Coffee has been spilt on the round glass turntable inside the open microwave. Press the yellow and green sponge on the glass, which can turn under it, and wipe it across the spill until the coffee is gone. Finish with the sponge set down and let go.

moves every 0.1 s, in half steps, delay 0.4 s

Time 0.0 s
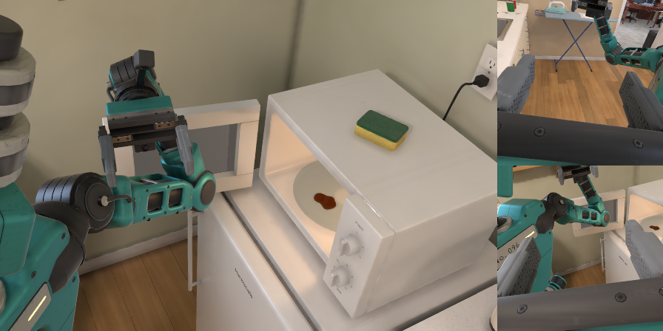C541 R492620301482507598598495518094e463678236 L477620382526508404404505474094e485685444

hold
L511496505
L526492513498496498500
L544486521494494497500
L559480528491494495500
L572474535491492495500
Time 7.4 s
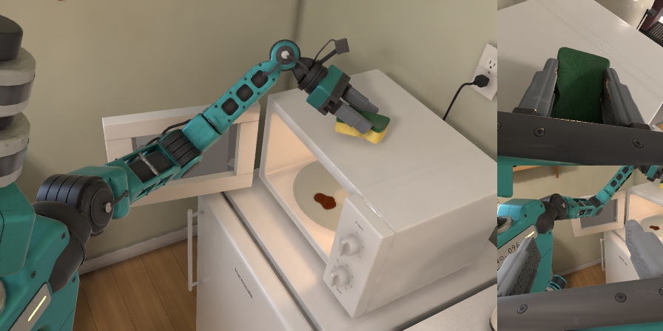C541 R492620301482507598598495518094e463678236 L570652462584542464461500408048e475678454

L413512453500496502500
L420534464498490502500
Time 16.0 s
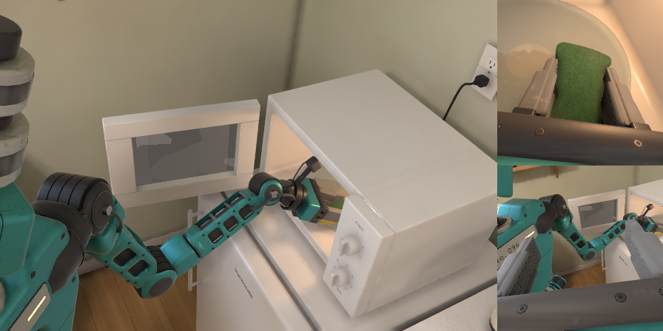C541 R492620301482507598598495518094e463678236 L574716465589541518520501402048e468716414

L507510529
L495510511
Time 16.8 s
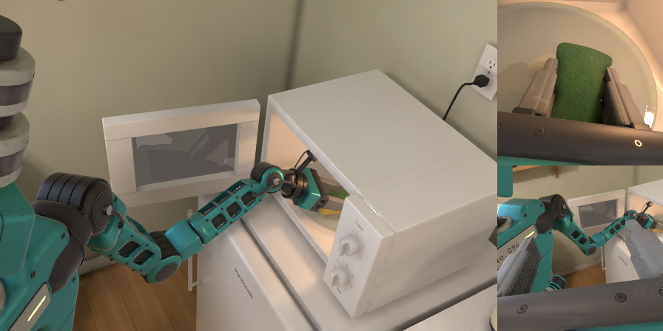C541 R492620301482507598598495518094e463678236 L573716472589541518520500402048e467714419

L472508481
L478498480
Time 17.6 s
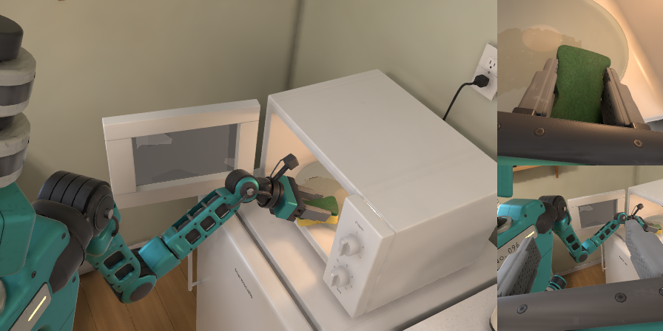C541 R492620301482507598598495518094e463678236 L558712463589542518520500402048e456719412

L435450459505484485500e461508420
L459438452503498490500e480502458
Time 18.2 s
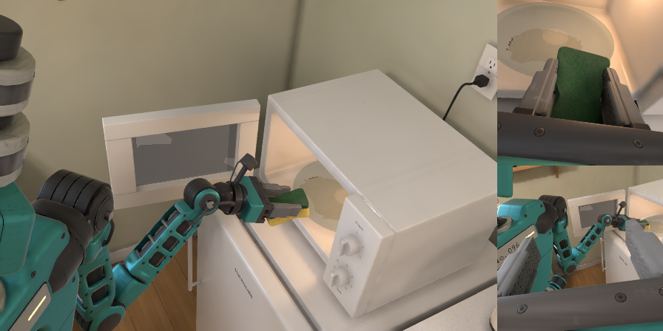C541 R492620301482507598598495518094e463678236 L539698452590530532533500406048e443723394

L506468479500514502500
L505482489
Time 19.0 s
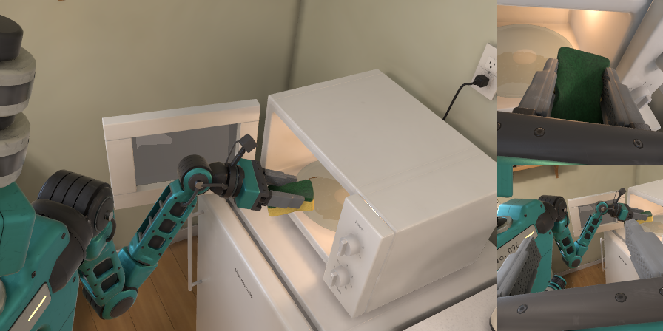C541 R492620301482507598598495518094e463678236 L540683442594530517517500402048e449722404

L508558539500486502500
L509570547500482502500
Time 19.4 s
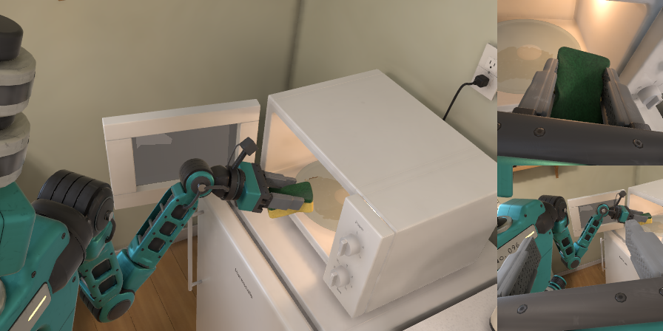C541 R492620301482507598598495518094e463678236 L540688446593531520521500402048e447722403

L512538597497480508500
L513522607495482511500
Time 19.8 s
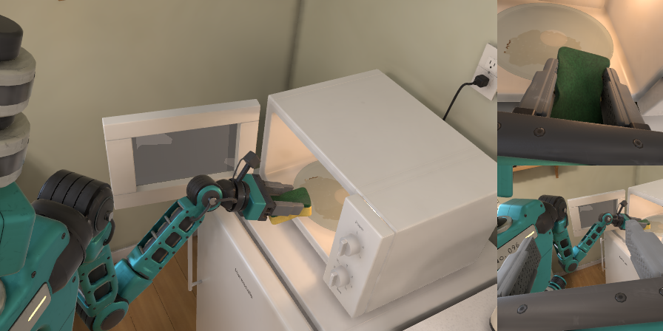C541 R492620301482507598598495518094e463678236 L542704458589533532534500406048e445723398

L531528585498492504500e545480548
L543522568498496502500
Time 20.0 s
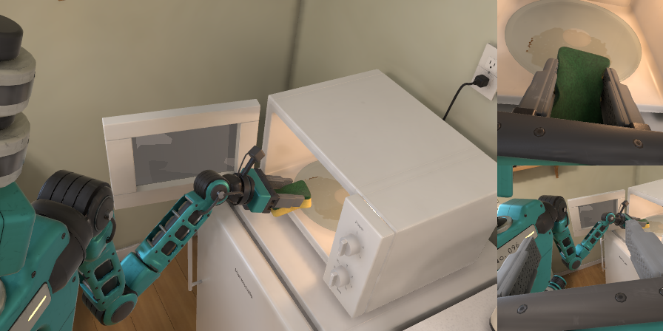C541 R492620301482507598598495518094e463678236 L543707469585537537540500408048e449722401

L550512551
L545512529
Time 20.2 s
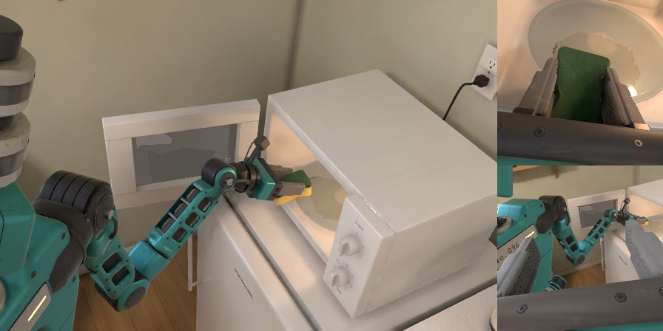C541 R492620301482507598598495518094e462678236 L546710483581541542546500411048e456719411

L537518512
L526518499
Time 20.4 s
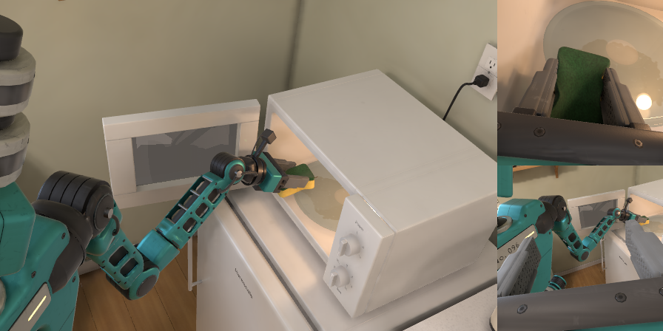C541 R492620301482507598598495518094e462678236 L550713491580542543547500412048e461717416

L517518494
L519516490
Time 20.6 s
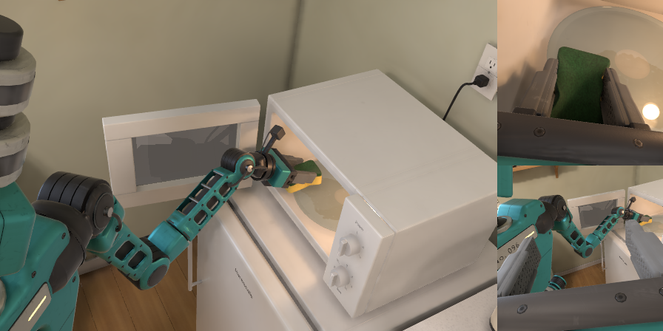C541 R492620301482507598598495518094e463678236 L555714495580542543548500412048e465715419

L525514485498504502500
L532512481
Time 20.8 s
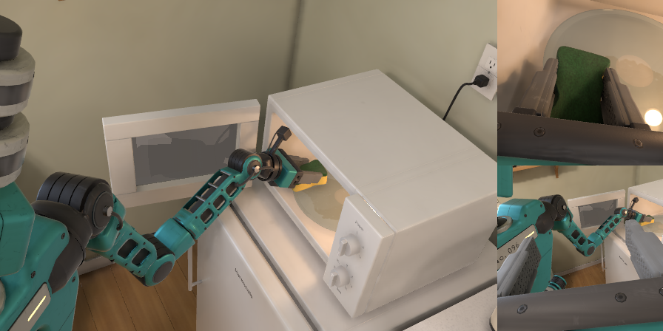C541 R492620301482507598598495518094e463678236 L558715495580542544548500412048e467714420

L536510480498504500500
L534510480498504500500
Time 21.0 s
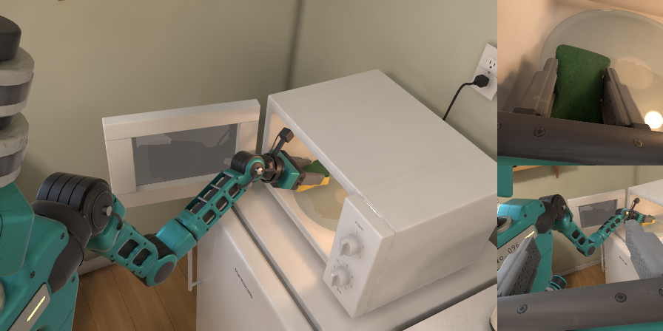C541 R491620301482507598598495518094e462678236 L560716495580541544548500412048e467714419

L525508485498504502500
L506498495
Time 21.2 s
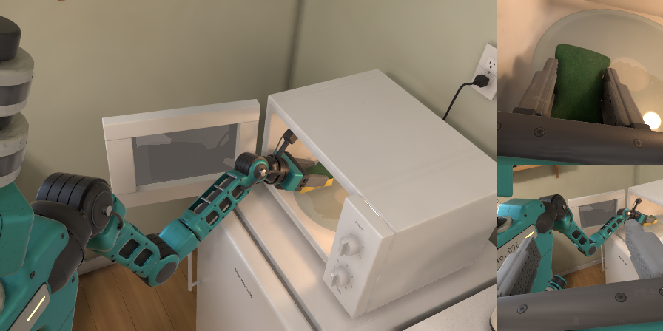C541 R491620301482507598598495518094e462678236 L562716493580542543547500412048e469714419

L486488499
L465486492
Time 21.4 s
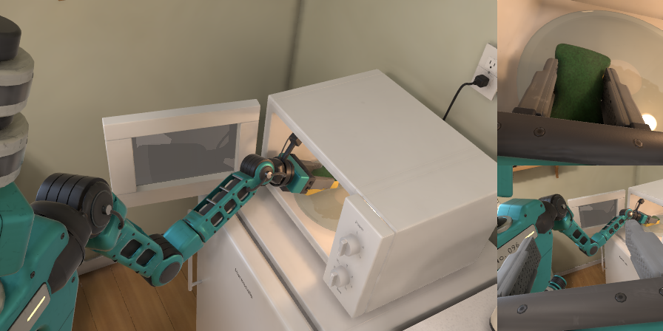C541 R491620301482507598598495518094e462678236 L566716492581541542546500411048e471713419

L449486477
L438488462e454526465
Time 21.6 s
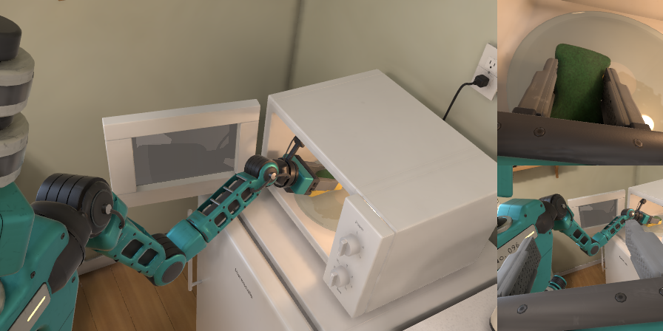C541 R492620301482507598598495518094e463678236 L567715491581542541545500411048e471713419

L433488451500502498500e449528455
L441474436502506498500
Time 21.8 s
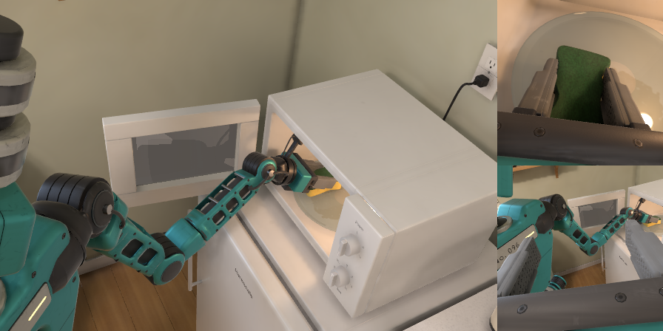C541 R492620301482507598598495518094e463678236 L563714490581543541545500411048e469714419

L458458422502510496500
L475454410503514492500
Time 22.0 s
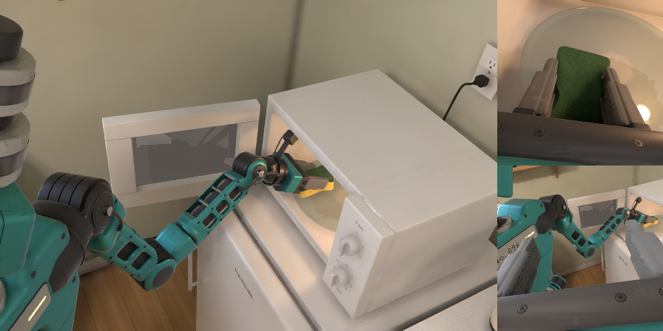C541 R492620301482507598598495518094e463678236 L556713486581543541545500411048e464717415

L486456403503520490500
L492458406503522490500
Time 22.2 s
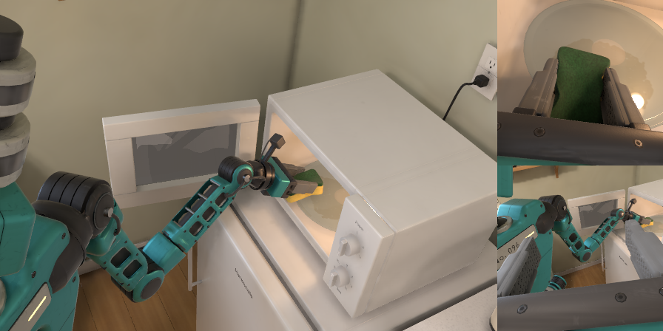C541 R492620301482507598598495518094e463678236 L551711482581542540544500410048e461718413

L493460416503522490500
L494460428503522492500
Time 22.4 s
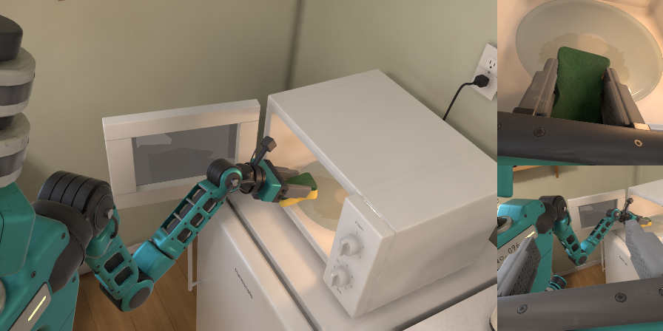C541 R492620301482507598598495518094e463678236 L547705470585539536539500408048e454721406

L494462442501520494500
L497466456500516496500
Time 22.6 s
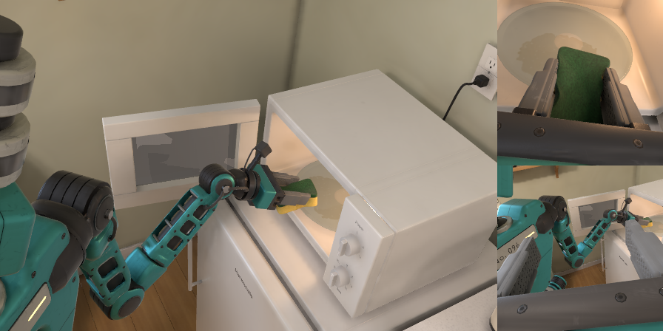C541 R492620301482507598598495518094e463678236 L546702462588536531534500406048e452722404

L499474468500512498500
L500486484
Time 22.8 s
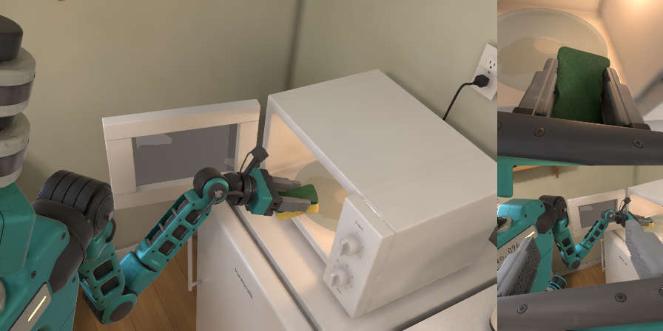C541 R492620301482507598598495518094e463678236 L545697452592532523524500403048e448722402

L500496496500502500500
hold
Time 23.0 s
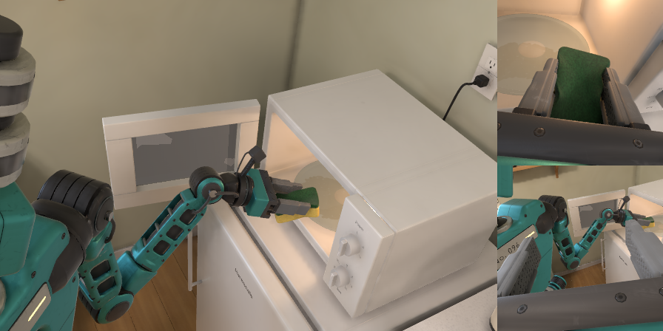C541 R492620301482507598598495518094e463678236 L545693447594530517518500402048e447722403

hold
L499484486500506500500e507498505
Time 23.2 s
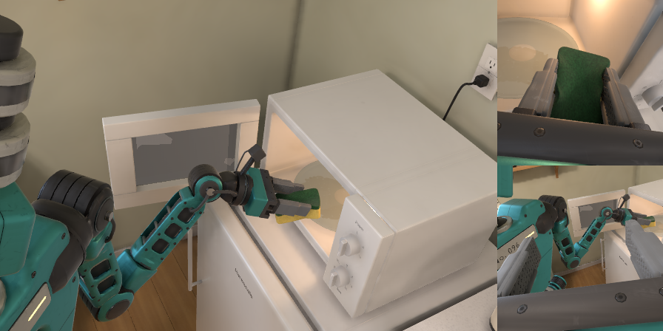C541 R492620301482507598598495518094e463678236 L545691445594530515516500401048e447722403

L497468472500514500500e512496517
L498450464500520498500
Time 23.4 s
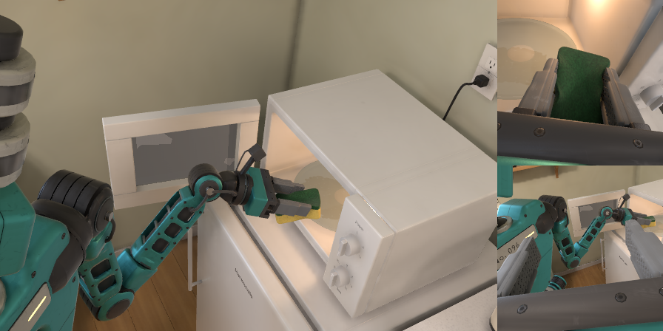C541 R492620301482507598598495518094e463678236 L545691445594530515515500401048e447722404

L498440462500526500500
L498428460500530502500
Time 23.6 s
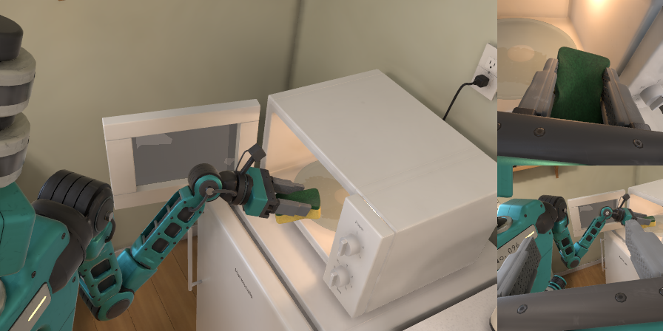C541 R492620301482507598598495518094e463678236 L544691444594531514515500401048e447722404

L498418462500532502500
L500414466500532504500
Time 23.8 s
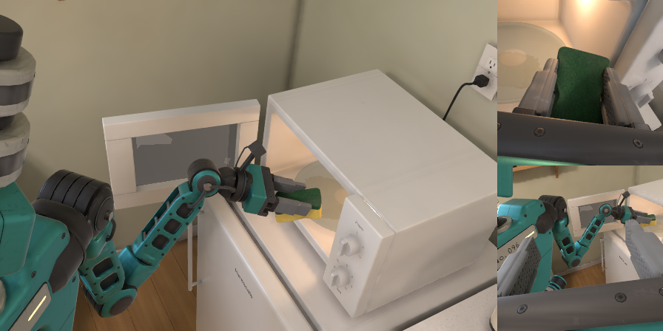C541 R492620301482507598598495518094e463678236 L544685440595530506506500400048e449721407

L509412475501532506500
L528418495501522506500
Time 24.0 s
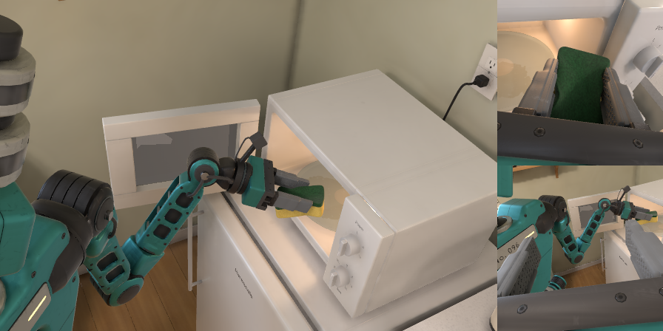C541 R492620301482507598598495518094e462678236 L544677435595531495495500400048e453719415

L546428517501510506500e569428563
L563454542503496506500
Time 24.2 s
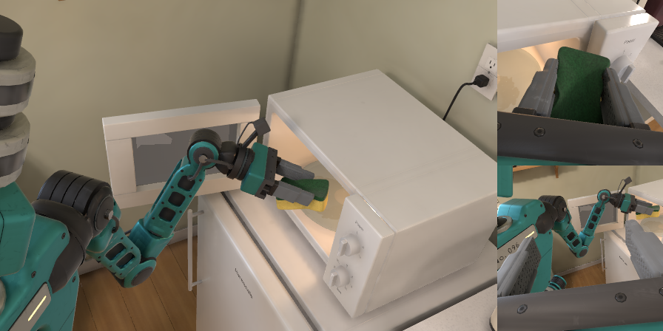C541 R492620301482507598598495518094e462678236 L544667431593532484483500401048e460714425

L573478561503484506500
L576494570501476506500
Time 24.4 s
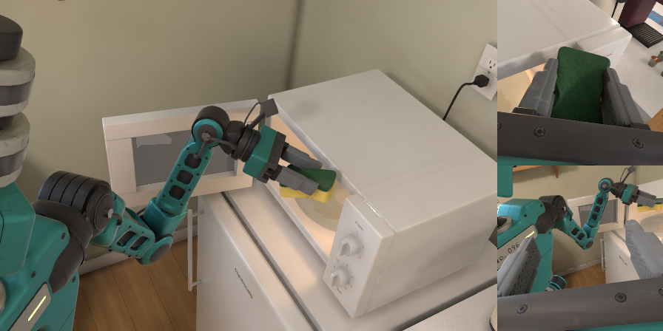C541 R492620301482507598598495518094e462678236 L547658430591534475474500403048e467706434

L576502570501472506500
L571510565502474504500
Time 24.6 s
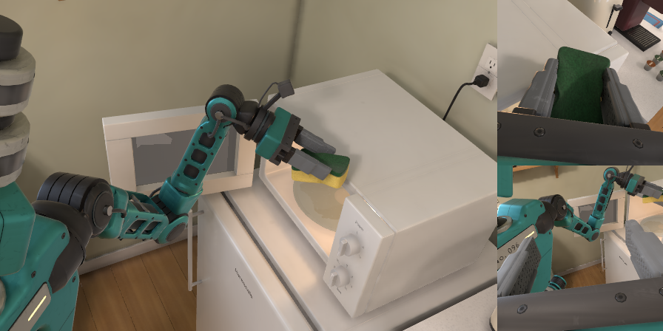C541 R492620301482507598598495518094e462678236 L551653433590536475473500404048e471702437

L562520556502478502500
L546532535500484502500
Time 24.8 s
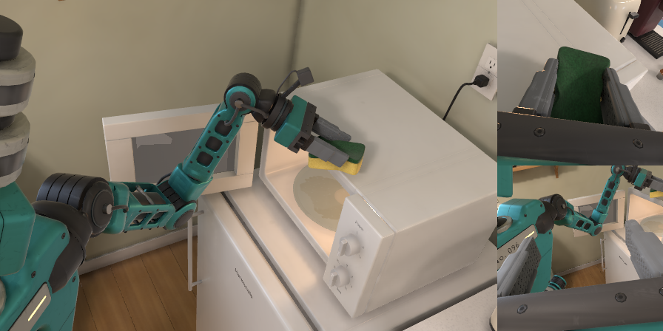C541 R492620301482507598598495518094e462678236 L561651442590540484482499402048e476694443

L530540517500492500500e505516485
L517534506
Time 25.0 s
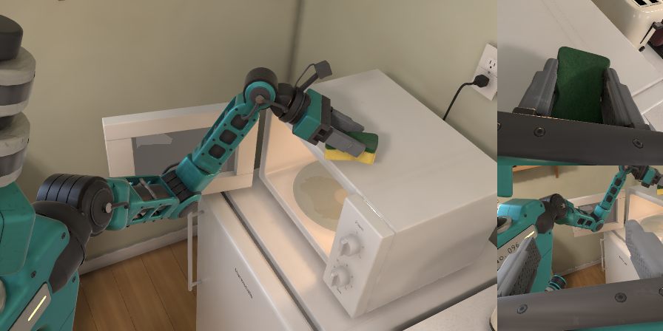C541 R492620301482507598598495518094e462678236 L568652448591541491490499401048e477691444

L510522501
L504510500
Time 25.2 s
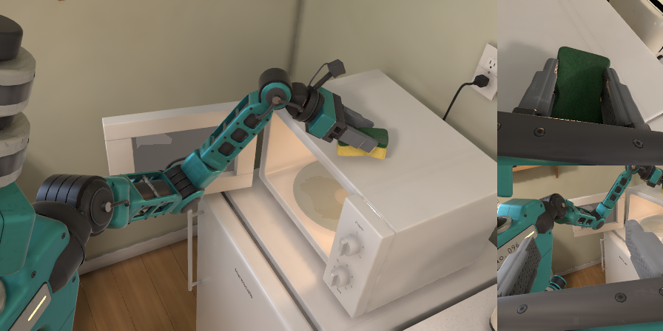C541 R492620301482507598598495518094e462678236 L574654453591542497497500400048e479689446

L500506500500498500500
hold
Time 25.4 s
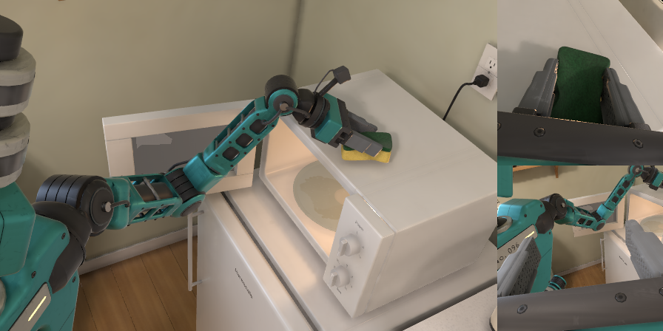C541 R492620301482507598598495518094e463678236 L577659455591542499499500400048e479691444

L502502500
L502502500500500500540
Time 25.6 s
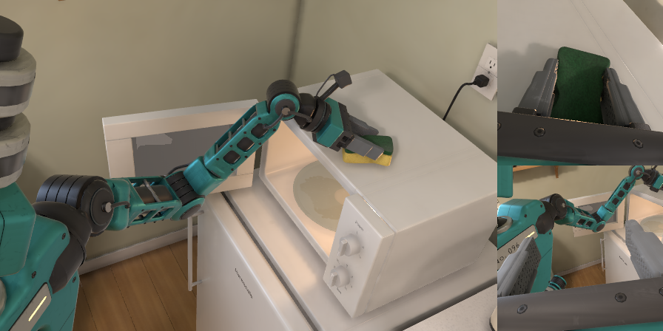C541 R492620301482507598598495518094e463678236 L577660455591542499499500400048e479691443

L500502500500500500540
L500502500500500500540
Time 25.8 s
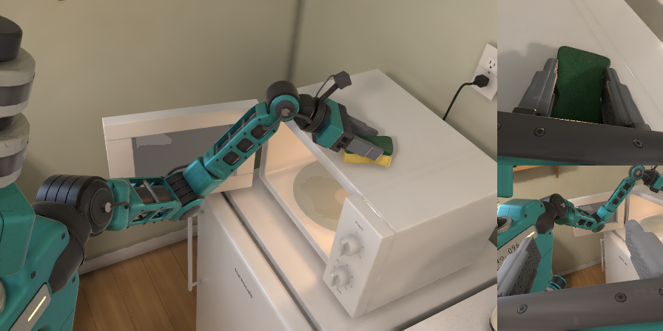C541 R492620301482507598598495518094e463678236 L577660455591542500500500400048e479692443

L502500500500500500536
hold
